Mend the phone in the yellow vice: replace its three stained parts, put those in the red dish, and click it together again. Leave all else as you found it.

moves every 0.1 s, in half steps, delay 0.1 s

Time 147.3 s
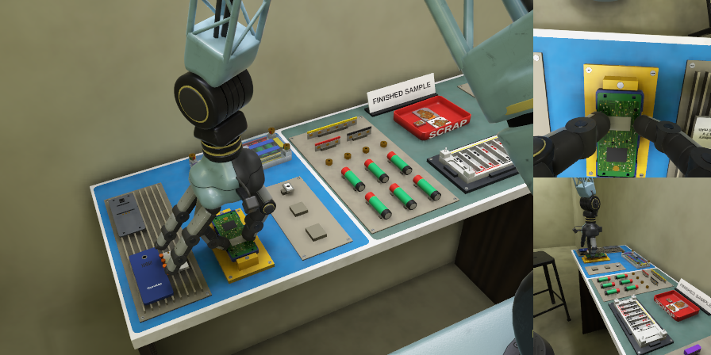C539 R476658407500600500408500460025t500475675i530621660m500523678r470622660e513484374

R500500500t500495501m500501500
R501490498t500495501r500504496
R499480502t500494501m500501500
R485470506t500496500m500502500
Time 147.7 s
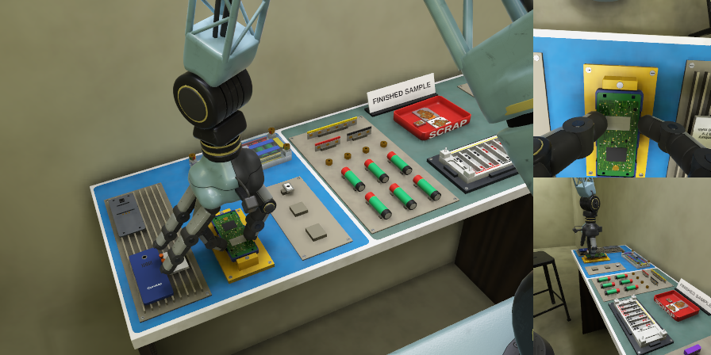C539 R476657407500600500408500460031t500472676i530625657m500526678r470622660e513483373

R466468515t500498500r500503497
R438480529m500502500
R417492540t500501500
R406500545
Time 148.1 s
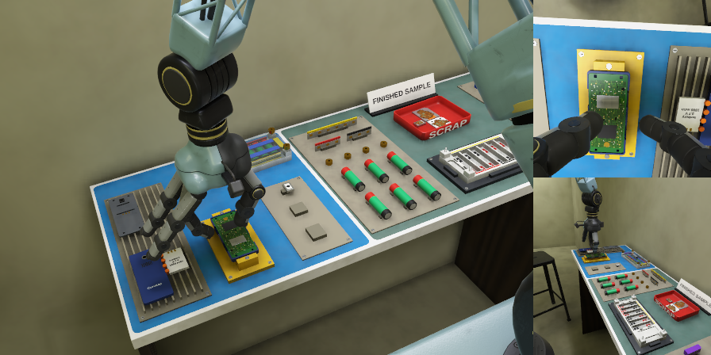C539 R469651410500600500408500460037t500468676i530625657m500528678r470621660e513482372

R406500545r500503497
R406498545
R406500545500498503500
R406500545r500503497
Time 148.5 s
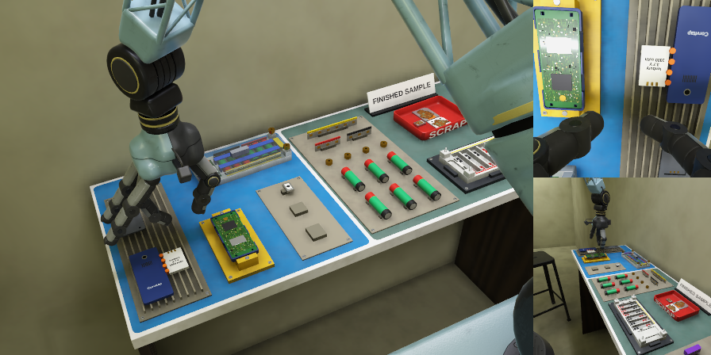C539 R449651419501600499408500460037t500469676i530625657m500529678r470620661e505490376

R406500545
R406502545r500503497
R412510541r500503497
R434522531r500503497
